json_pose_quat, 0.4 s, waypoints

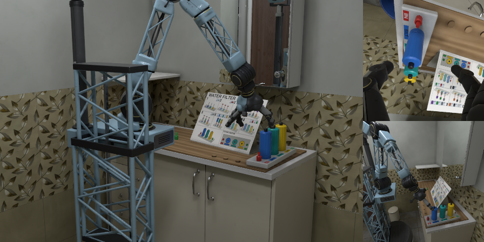R 466 -368 1069, 53 1 -85, -9 99 -5, 122, tips 0 -75 176, 30 124 157, 0 70 178, -30 124 157. Base. Camera -1356 -1179 1493, 81 54 -20, 56 -83 0
{"arm": {"position": [0.466, -0.368, 1.069], "rotation": [0.274, -0.050, 0.960, -0.010], "gripper": 0.122, "thumb": [0.000, -0.075, 0.176], "index": [0.030, 0.124, 0.157], "middle": [0.000, 0.070, 0.178], "ring": [-0.030, 0.124, 0.157]}, "base": [0.000, 0.000, 0.000]}

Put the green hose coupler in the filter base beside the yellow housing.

{"arm": {"position": [0.523, -0.319, 1.103], "rotation": [0.301, 0.001, 0.954, -0.018], "gripper": 0.095, "thumb": [0.000, -0.064, 0.176], "index": [0.030, 0.124, 0.158], "middle": [0.000, 0.052, 0.178], "ring": [-0.030, 0.125, 0.157]}}
